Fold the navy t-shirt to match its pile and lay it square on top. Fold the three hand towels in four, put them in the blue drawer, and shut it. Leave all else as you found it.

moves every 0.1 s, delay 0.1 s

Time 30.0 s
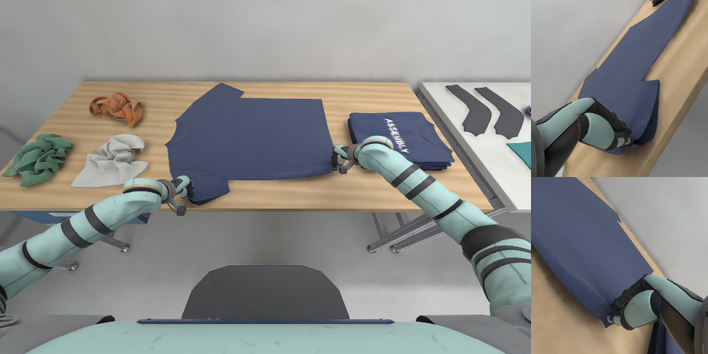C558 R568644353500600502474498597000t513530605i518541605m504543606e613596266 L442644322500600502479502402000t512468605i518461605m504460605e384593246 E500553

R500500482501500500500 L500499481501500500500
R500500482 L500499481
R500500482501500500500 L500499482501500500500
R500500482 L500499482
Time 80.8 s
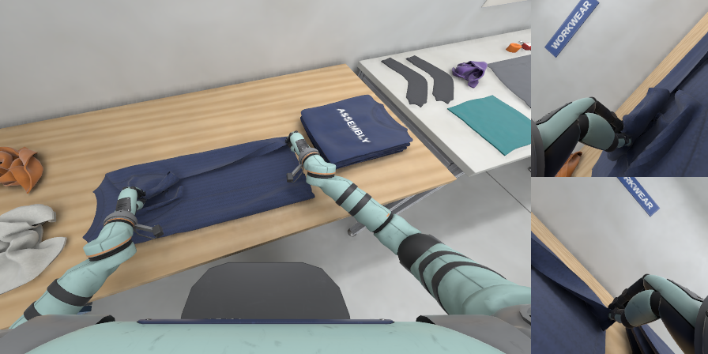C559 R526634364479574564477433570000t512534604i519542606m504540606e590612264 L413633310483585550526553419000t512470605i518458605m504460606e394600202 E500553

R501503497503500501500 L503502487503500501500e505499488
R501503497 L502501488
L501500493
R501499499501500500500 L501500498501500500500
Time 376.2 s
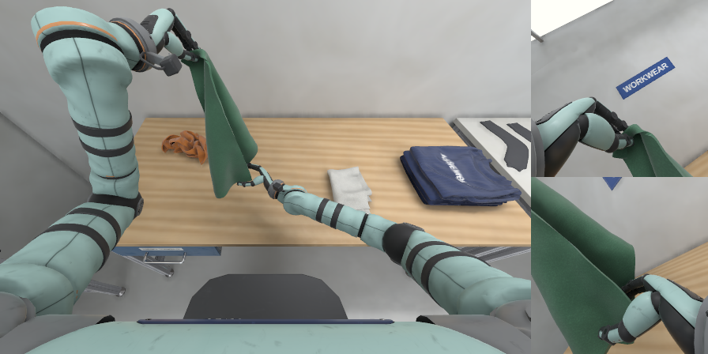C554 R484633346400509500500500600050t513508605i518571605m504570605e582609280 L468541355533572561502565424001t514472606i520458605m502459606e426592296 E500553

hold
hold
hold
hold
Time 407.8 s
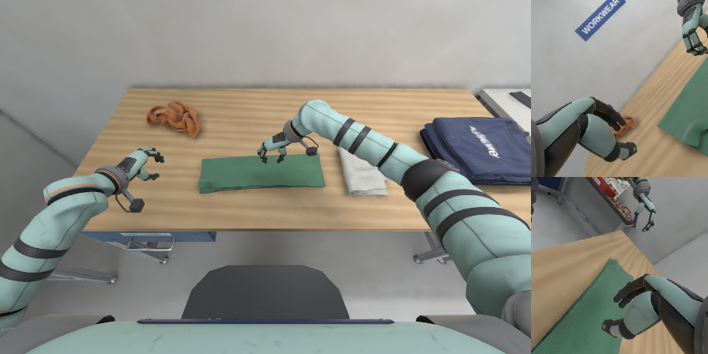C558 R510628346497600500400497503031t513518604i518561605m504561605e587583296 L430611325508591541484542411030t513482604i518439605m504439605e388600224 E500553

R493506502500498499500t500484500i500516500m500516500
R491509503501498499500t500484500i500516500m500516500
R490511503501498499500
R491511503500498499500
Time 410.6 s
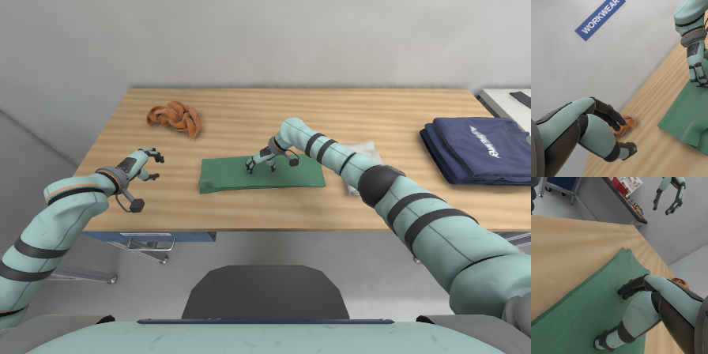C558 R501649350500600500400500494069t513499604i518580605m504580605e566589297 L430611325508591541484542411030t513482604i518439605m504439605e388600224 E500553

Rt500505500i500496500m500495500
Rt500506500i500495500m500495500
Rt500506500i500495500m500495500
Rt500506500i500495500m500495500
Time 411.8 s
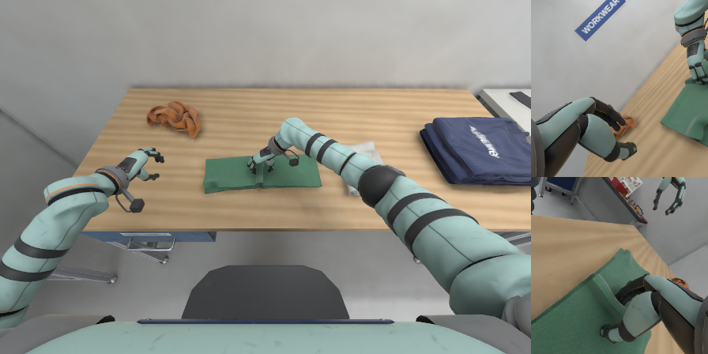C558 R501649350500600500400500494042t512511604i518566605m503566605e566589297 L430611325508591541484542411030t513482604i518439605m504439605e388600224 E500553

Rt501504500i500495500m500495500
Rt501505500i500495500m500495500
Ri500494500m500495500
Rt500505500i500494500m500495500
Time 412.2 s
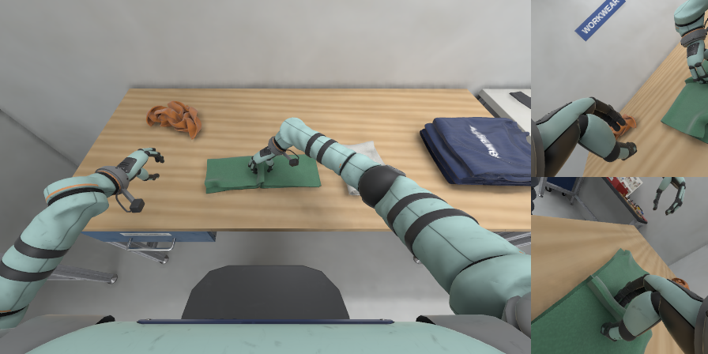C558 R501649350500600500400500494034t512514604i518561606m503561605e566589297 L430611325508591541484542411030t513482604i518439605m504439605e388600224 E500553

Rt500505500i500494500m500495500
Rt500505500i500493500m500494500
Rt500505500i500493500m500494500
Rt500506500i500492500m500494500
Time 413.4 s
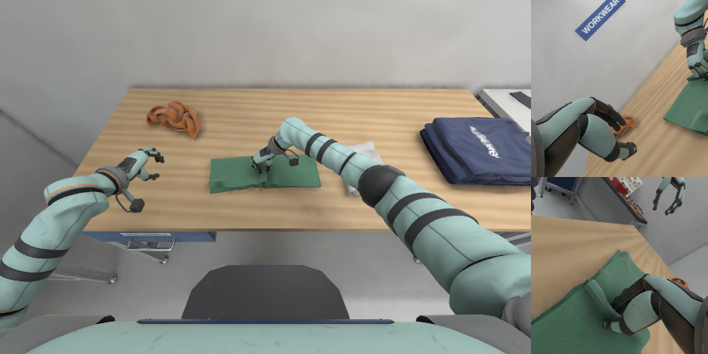C558 R501649350500600500400500494012t513520605i518544606m503546606e566589297 L430611325508591541484542411030t513482604i518439605m504439605e388600224 E500553

Rt500506499i500496499m500498499
Rt500511498i500493498m501497498
Rt501515497i499491497m501496497
hold
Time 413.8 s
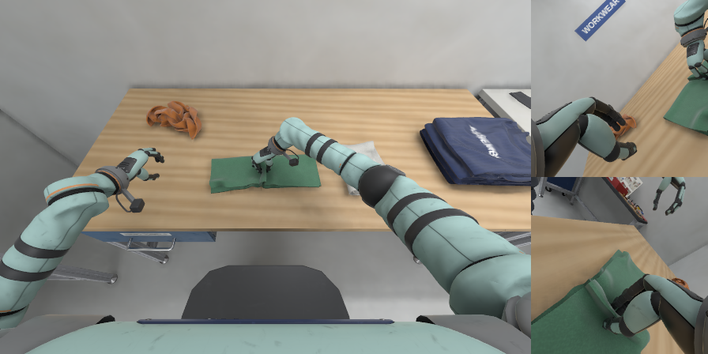C558 R501649350500600500400500494011t513521605i518544606m503544606e566589297 L430611325508591541484542411030t513482604i518439605m504439605e388600224 E500553

Rt500515497i499492497
Rm500495498
Ri500492497
Rm500494497
Ri499491496
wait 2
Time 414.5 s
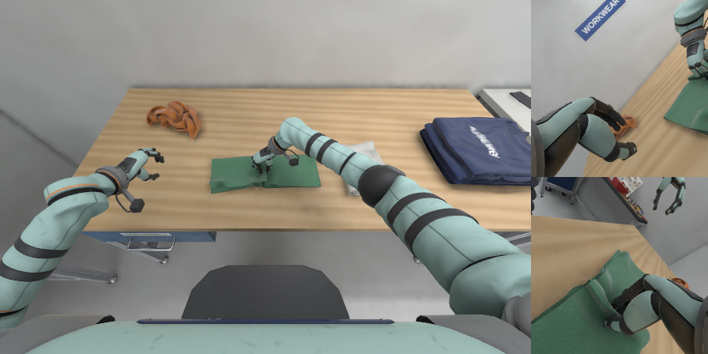C558 R501649350500600500400500494009t513522605i518543606m503544606e566589297 L430611325508591541484542411030t513482604i518439605m504439605e388600224 E500553

hold
Ri499491497
hold
hold
Rt501515496
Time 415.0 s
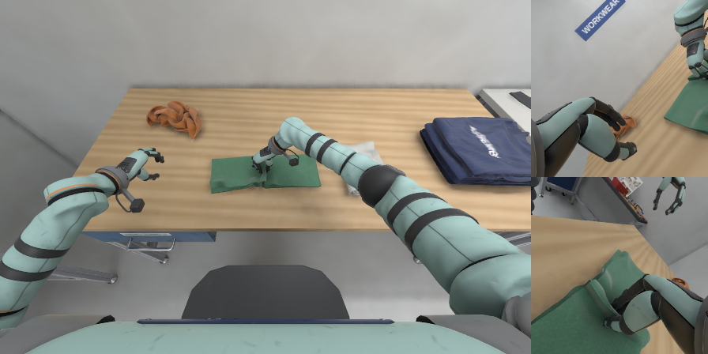C558 R501649350500600500400500494008t513522605i518542605m503544606e566589297 L430611325508591541484542411030t513482604i518439605m504439605e388600224 E500553

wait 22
R501497499t501520494i499488495m501492497
R501492499t502524492i498486494m501491496
R502487499t502525492i497486494m501491496
R502484499 L501498499
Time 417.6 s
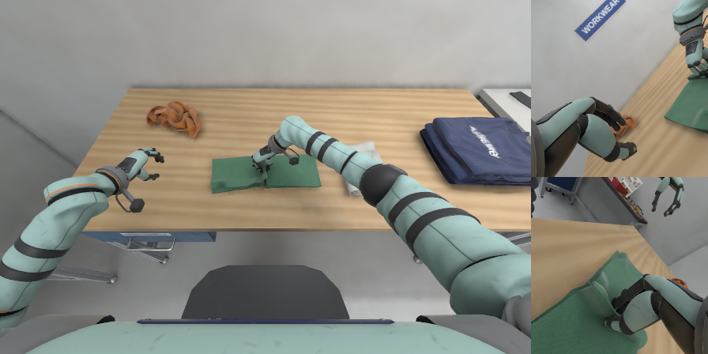C558 R501647350500600500400500494006t513522605i521540605m504542606e567588297 L430611325508591541484542411030t513482604i518439605m504439605e388600224 E500553

R501483499
R502482499i497486494m499491496
R502481499
R501482499m499491495
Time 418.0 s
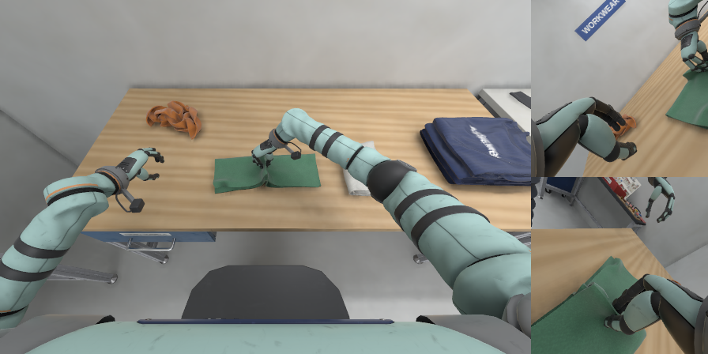C558 R502640350500600500400500494006t512523605i518541605m505542606e570586298 L430611325508591541484542411030t513482604i518439605m504439605e388600224 E500553

R501486499t502525491i497486493
R501490498
R501494499m499491495
R501497499
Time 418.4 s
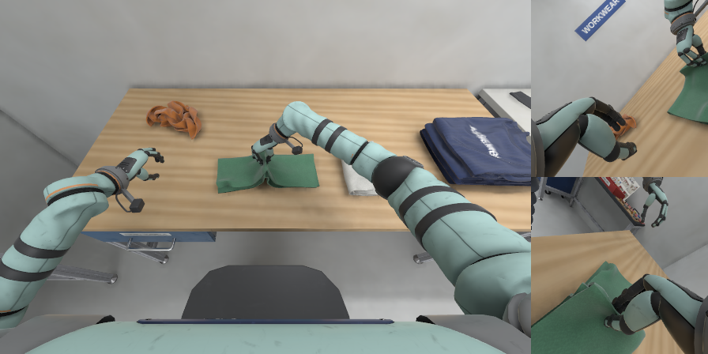C558 R502635350500600500400500494006t513523605i519541605m505542606e572584299 L430611325508591541484542411030t513482604i518439605m504439605e388600224 E500553

hold
hold
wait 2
R501492499
R501484499
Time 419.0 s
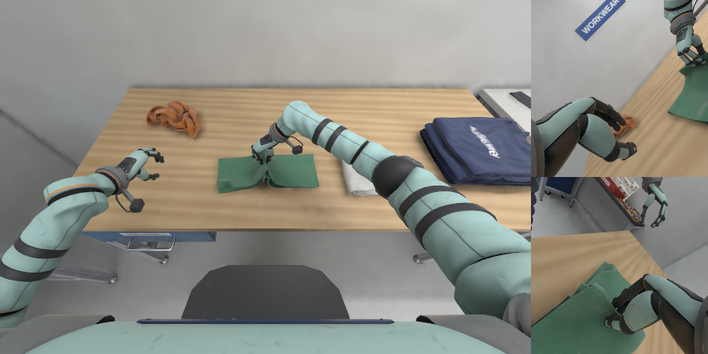C558 R502634350500600500400500494006t513523605i520541605m504542606e572584299 L430611325508591541484542411030t513482604i518439605m504439605e388600224 E500553

R502476499
R502471499
R502469499
R502468499
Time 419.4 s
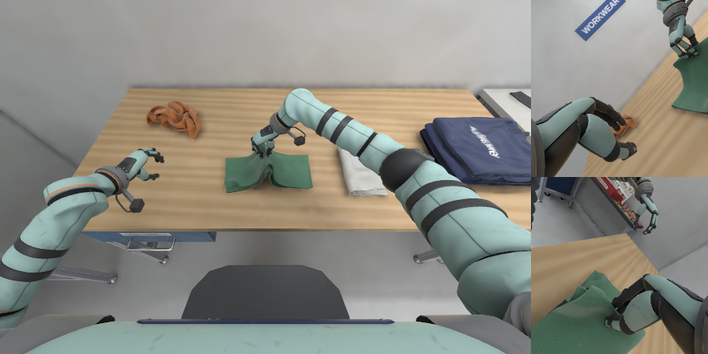C558 R502624350500600500400500494006t513523605i520541605m504542606e575580301 L430611325508591541484542411030t513482604i518439605m504439605e388600224 E500553

R503468499
R502468499500501500500
R502469499500502500500
R502468499499503500500
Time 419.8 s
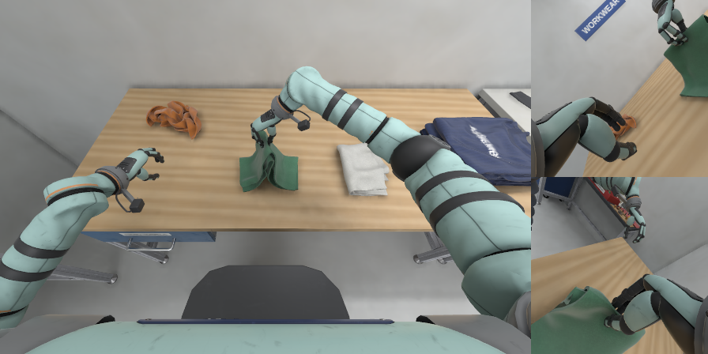C558 R503610350500600501400500495006t513523605i520541605m504542606e578574303 L430611325508591541484542411030t513482604i518439605m504439605e388600224 E500553

R503468499499504500500
R504469499500504501500
R505472499500506501500
R506475498500508501500
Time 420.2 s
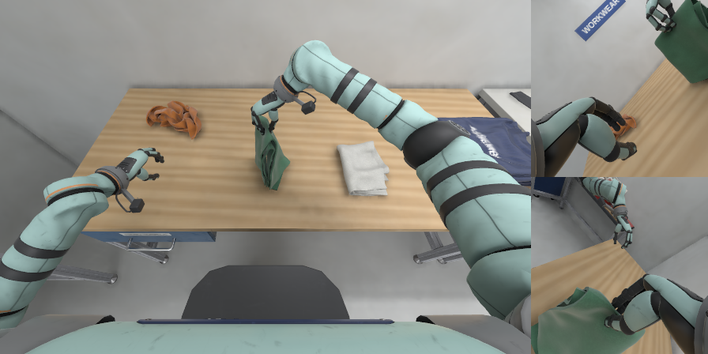C558 R504597350500600500400500502006t512523605i520541605m504542606e581566305 L430611325508591541484542411030t513482604i518439605m504439605e388600224 E500553

R507480499501511502500e514488499
R508486500501513502500t503525492
R509490500501514503500
R510490501501514503500
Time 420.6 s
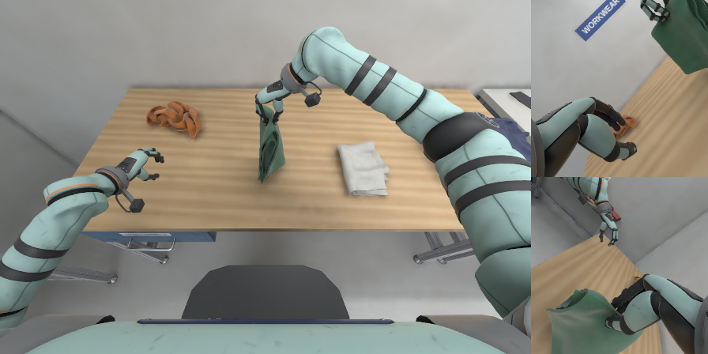C558 R506590350498600502402497519006t511523605i519541605m504542606e587561304 L430611325508591541484542411030t513482604i518439605m504439605e388600224 E500553

R512491502501514503500m500490495
R513492502501515503500i496485493
R514492502501515503500
R514492502501514503500
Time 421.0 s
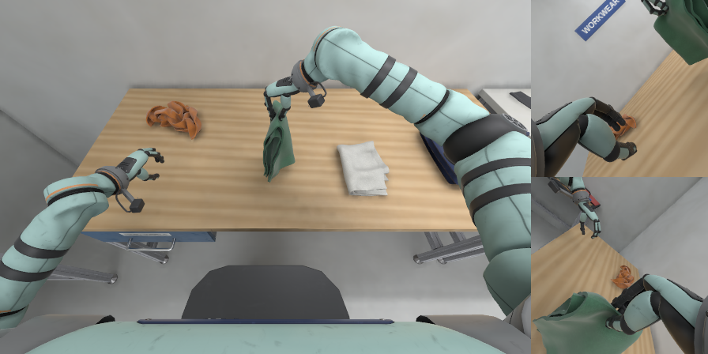C558 R511587351494600504409493541005t510523605i519541605m502542607e594560302 L430611325508591541484542411030t513482604i518439605m504439605e388600224 E500553

R514494502501514502500m502490495
R514495503501515502500t506526492
R514496503501515503500
R514497502501514503500t506526491m503490495
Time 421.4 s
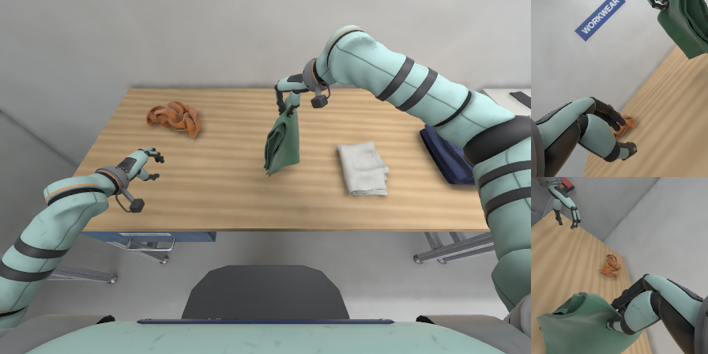C558 R517585353491599507421489560005t508523605i519540605m501542607e600559299 L430611325508591541484542411030t513482604i518439605m504439605e388600224 E500553

R513497502502514502500
R513498502502515501500
R513499502502515501500
R512499503503515501500
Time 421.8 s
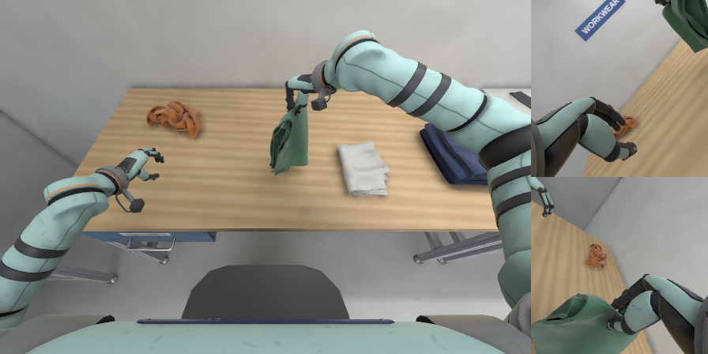C558 R523585355490599512436485576005t507523605i519540605m501542607e605558296 L430611325508591541484542411030t513482604i518439605m504439605e388600224 E500553

R512498503503514501500
R512498502502514501500
R513498503503515501500
R513498503503515501500
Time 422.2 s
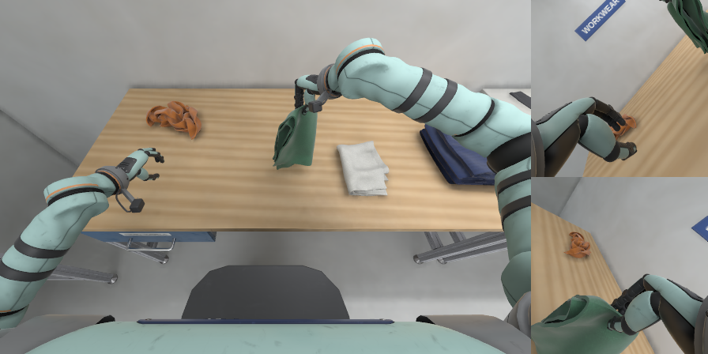C558 R528585357492598518455481587005t506523605i518540605m501542607e607558294 L430611325508591541484542411030t513482604i518439605m504439605e388600224 E500553

R513499503502514501500
R513499503502514501500
R514499503503515501500
R513498503503515501500t509526492
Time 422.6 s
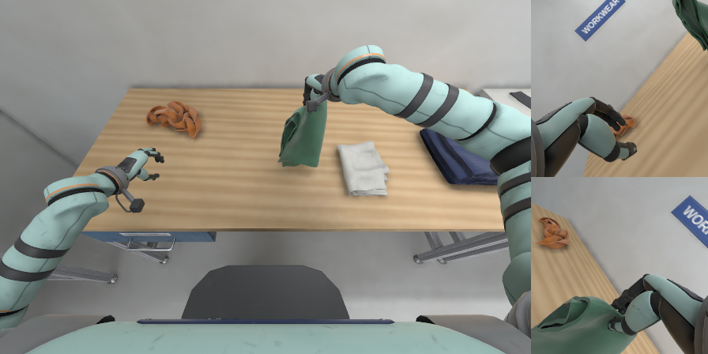C558 R534585359495597523476477594004t505524605i518539605m501542607e608559294 L430611325508591541484542411030t513482604i518439605m504439605e388600224 E500553

R510498503502512500500
R507498502501508500500
R504499500501504500500
R502499499
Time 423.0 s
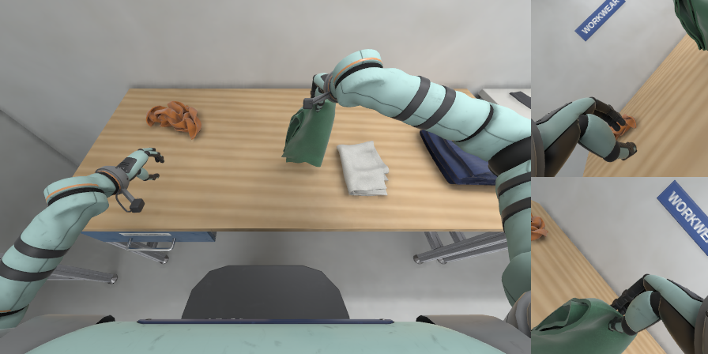C558 R538585360498597526491474596004t505524605i518539605m501542607e608559294 L430611325508591541484542411030t513482604i518439605m504439605e388600224 E500553

hold
hold
hold
hold
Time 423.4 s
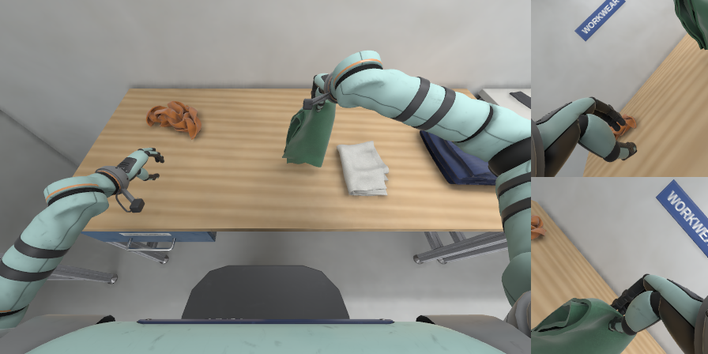C558 R538585360498597526491474596004t505524605i518539605m501542607e608559294 L430611325508591541484542411030t513482604i518439605m504439605e388600224 E500553

hold
hold
hold
hold
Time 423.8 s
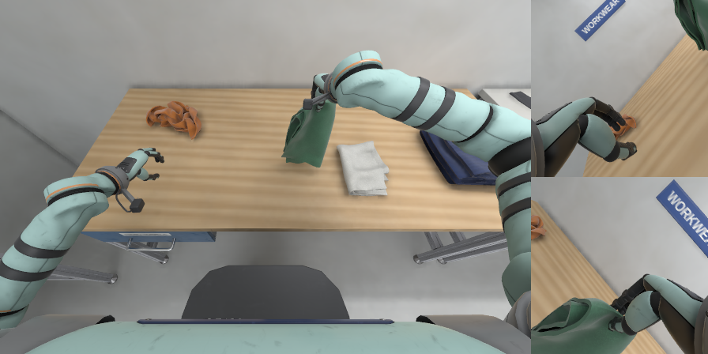C558 R538585360498597526491474596004t505524605i518539605m501542607e608559294 L430611325508591541484542411030t513482604i518439605m504439605e388600224 E500553

hold
hold
hold
hold
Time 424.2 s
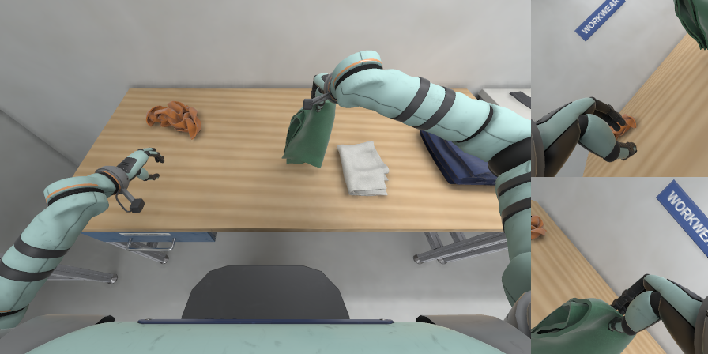C558 R538585360498597526491474596004t505524605i518539605m501542607e608559294 L430611325508591541484542411030t513482604i518439605m504439605e388600224 E500553

R501498505501501500500
R502499512502501500500
R503500519503501500500
R504502524505501501500
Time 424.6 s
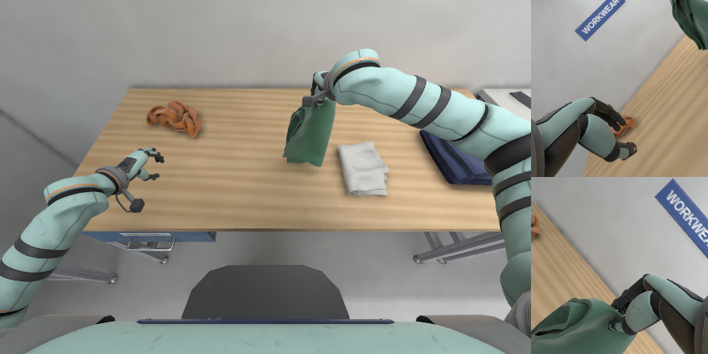C558 R539585365498596528492472596004t505524605i518539605m501542607e607560294 L430611325508591541484542411030t513482604i518439605m504439605e388600224 E500553

R505504526507501501500
R506507524508501500500m503489494
R504514515509501501500
R502521504510502501500
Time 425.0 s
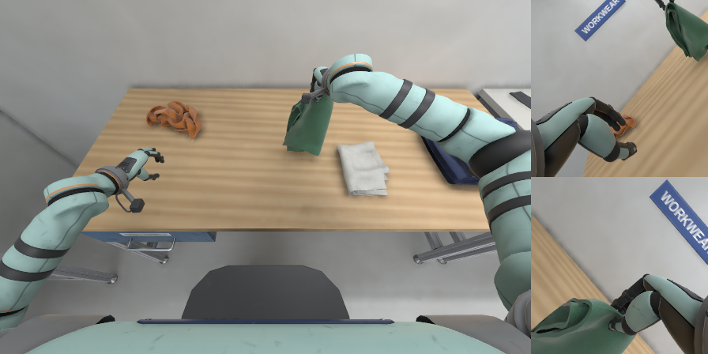C558 R540588376498593536494463593004t505524605i518539605m501542607e604563295 L430611325508591541484542411030t513482604i518439605m504439605e388600224 E500553

R501524493508501501500
R500524486506500500500
R500523483505500500500e506518489
R501522481505500501500e506517488
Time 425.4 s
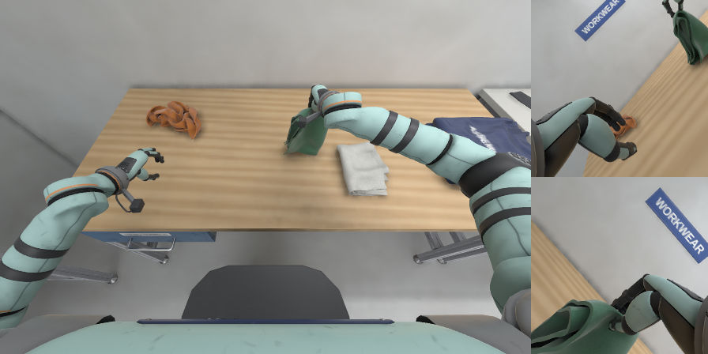C558 R540599373498589546495454589004t505524605i518539605m501542608e605572292 L430611325508591541484542411030t513482604i518439605m504439605e388600224 E500553

R501521479504500501500e506518486
R501520478504500500500e505518486
R500520477504500500500e505518486
R500519477504500500500e504517485
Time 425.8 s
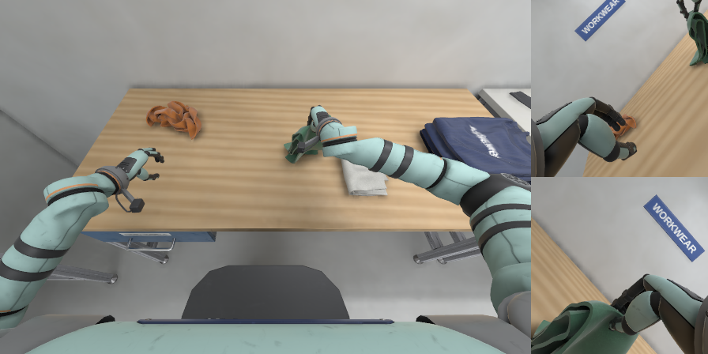C558 R541609364497586552495448585004t504524605i518539605m501543608e608580286 L430611325508591541484542411030t513482604i518439605m504439605e387600224 E500553

R500519477504500500500e504517484
R500519477503500501500e503517484
R501520478503500501500e503517484
R501520478504500500500e502516484
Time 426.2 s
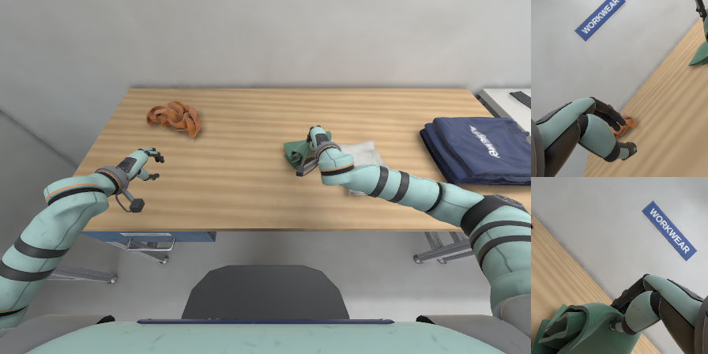C558 R540617355497583556496444583004t504524605i518539605m501543608e610587279 L430611325508591541484542411030t513482604i518439605m504439605e388600224 E500553

R500520478504500500500e501515484
R500520478504500500500e500514483
R501520478504500500500e500514483
R501520478504500500500e500514483
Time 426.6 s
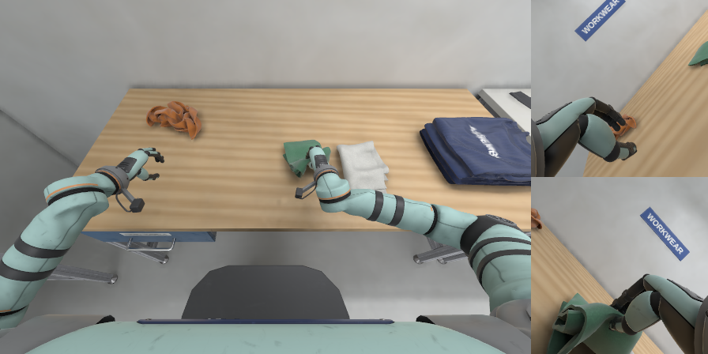C558 R541627346497579561495439579004t504524605i518539605m501543608e611594271 L430611325508591541484542411030t513482604i518439605m504439605e388600224 E500553

R500520478503500501500e499514484
R500519478503500501500e499512484
R500519477503500500500e499511484
R501518477502500500500
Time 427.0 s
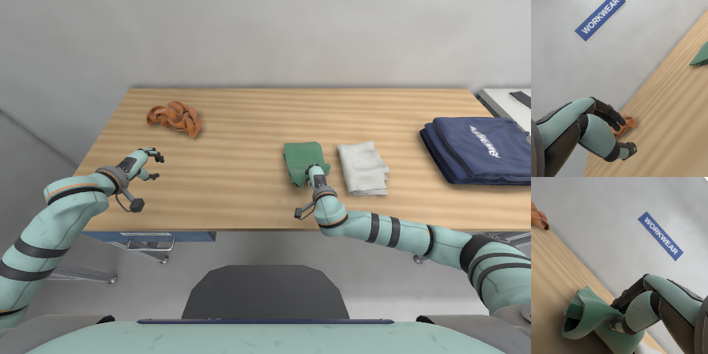C558 R541636336496576564496435576004t504524605i518539605m501543608e611600264 L430611325508591541484542411030t513482604i518439605m504439605e387600224 E500553

R501518477502500500500
R500517477502500500500
R500513481
R501509486501500500500
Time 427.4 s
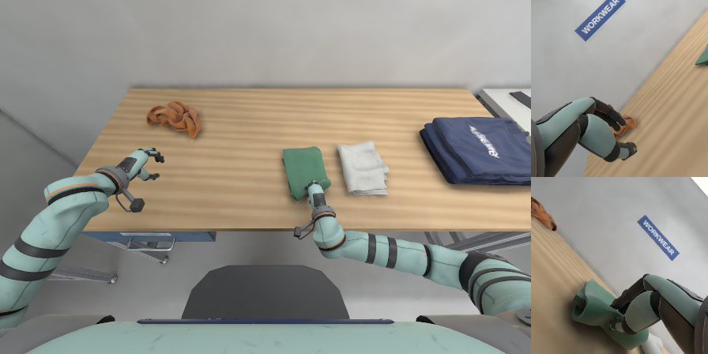C558 R540644327496575566496434575004t504524605i518539605m501543608e611605256 L430611326508591541484542411030t513482604i518439605m504439605e388600225 E500553

R501505492
hold
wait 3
Rt510524492i498488494m503490494
Rt509514496i499500499m502500497
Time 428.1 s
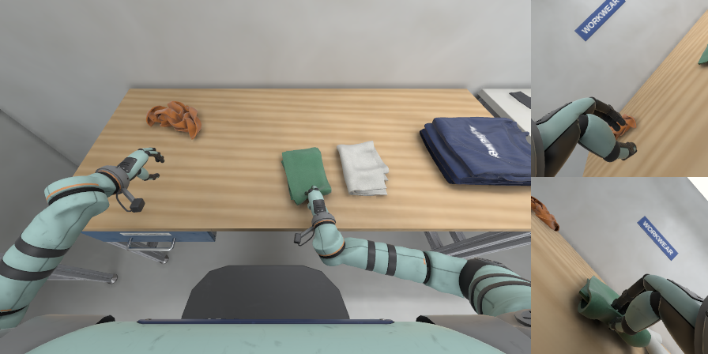C558 R541646324497574567496433574004t505524605i518539605m501543608e610606254 L430611326508591541484542411030t513482604i518439605m504439605e388600225 E500553

Rt508499499i500515501m501515500
Rt508491500i500520501m501518498
Rt507489500i500519500m501517498
R500498499t504490500i500515499m501511498
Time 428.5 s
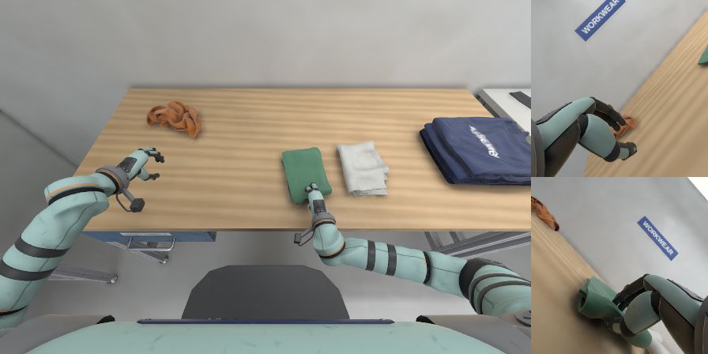C558 R541646324497574567496433574022t511521604i518555606m503557606e610606254 L430611326508591541484542411030t513482604i518439605m504439605e388600225 E500553

Rt501496500i500506499m500504499
hold
Rt499501500i500499500m500499500
hold
R500498498
hold
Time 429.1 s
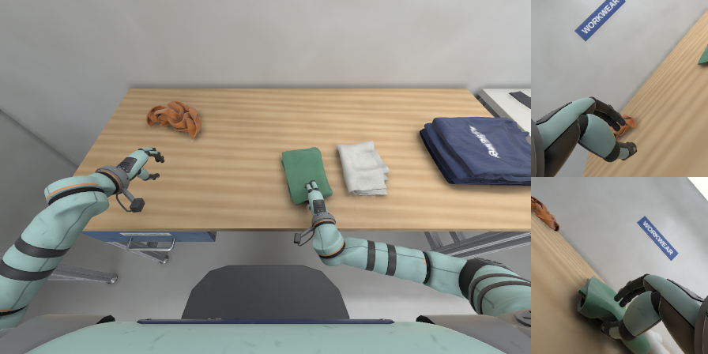C558 R541646324497574567496433574035t513515604i518563605m503563605e610606254 L430611326508591541484542411030t513482604i518439605m504439605e388600225 E500553

R501498498
R501498497
hold
hold
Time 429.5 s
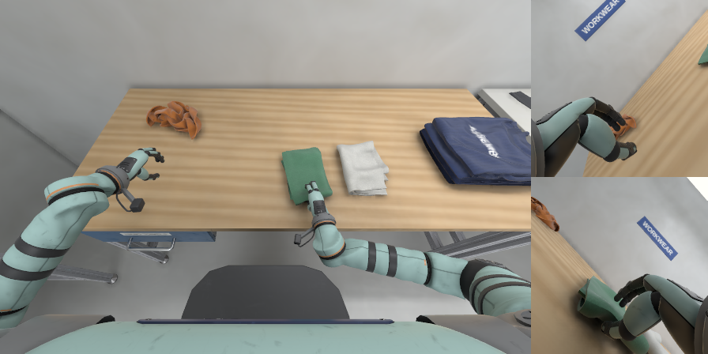C558 R541646323497574567496433574035t513515604i518563605m503563605e611606253 L430611326508591541484542411030t513482604i518439605m504439605e388600225 E500553

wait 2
R501496492499500500500e504497500
R502492486497498500500
R506484485494496500500
R509477487491494499500
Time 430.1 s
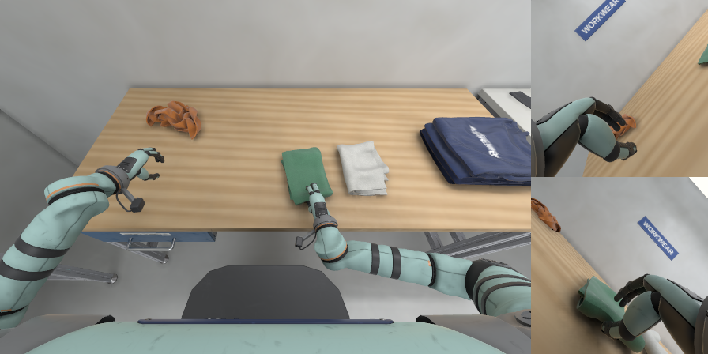C558 R541645320496576565495435576035t513515604i518563605m503563605e613604253 L430611326508591541484542411030t513482604i518439605m504439605e388600225 E500553

R513472493491493499500
R515469498492492499500e527461510
R515468500492492498500e525456512
R515467501493492498500e523454509
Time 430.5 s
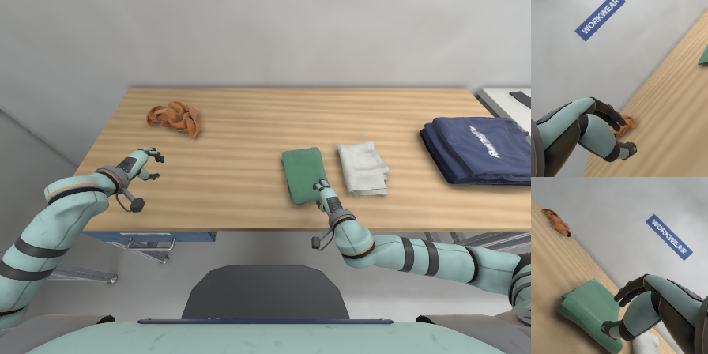C558 R546634317491584554486445582035t513516604i518563605m503563605e624591255 L430611326508591541484542411030t513482604i518439605m504439605e387600225 E500553

R514466501494492499500e521451506
R513467502494492499500
R513467505495492498500
R513468508496492498500
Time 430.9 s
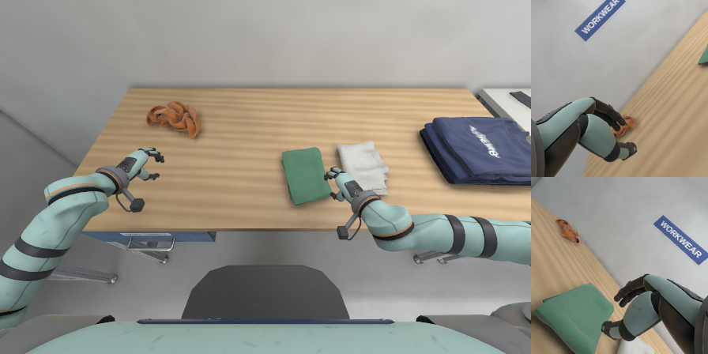C558 R552620317487589544474454585035t513516604i518563605m503563605e633570257 L430611326508591541484542411030t513482604i518439605m504439605e387600225 E500553

R512469511496492498500
R511469513496492499500
R510469515496492499500
R509470516496492498500
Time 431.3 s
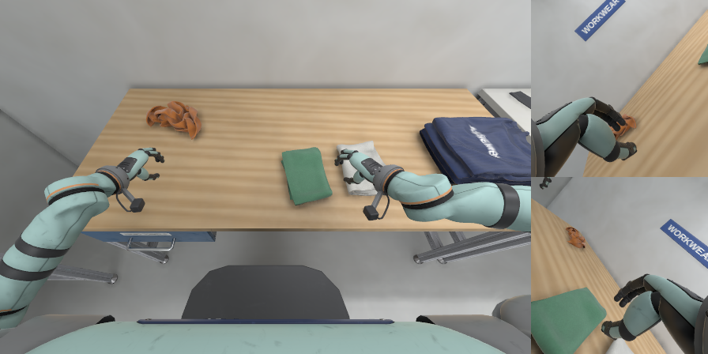C558 R557607322485592536462461584035t513516604i518563605m503563605e636550256 L430611326508591541484542411030t513482604i518439605m504439605e387600225 E500553

R507476513497494499500
R505483509498496500500
R503490505
R501496501500499500500
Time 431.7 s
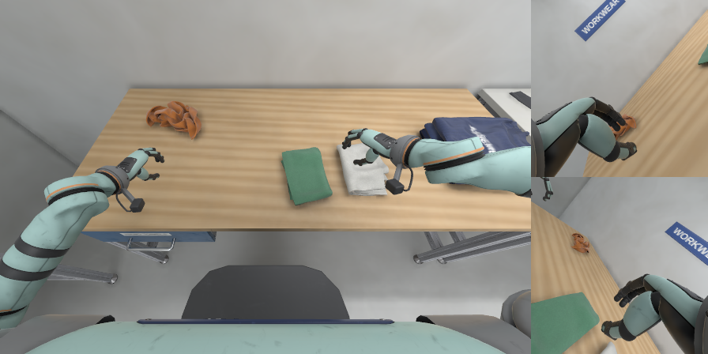C558 R560597328483594530454466582035t513516604i518563605m503563605e636539255 L430611326508591541484542411030t513482604i518439605m504439605e387600225 E500553

hold
hold
hold
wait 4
B501503500
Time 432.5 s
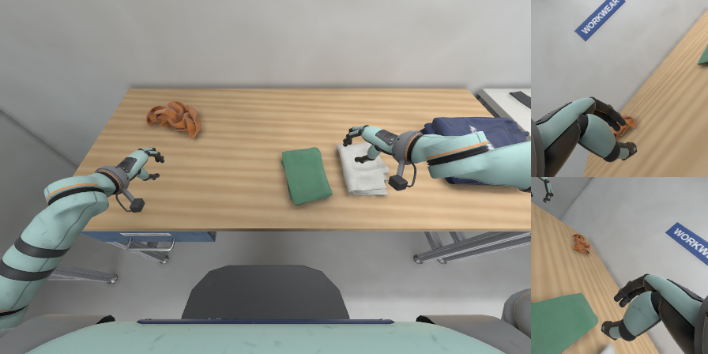C558 R561596328483594530453466581035t513516604i518563605m503563605e636538255 L430611326508591541484542411030t513482604i518439605m504439605e387600225 E500553

B503512500
R498499499 B505525500
B508537501
B511547501
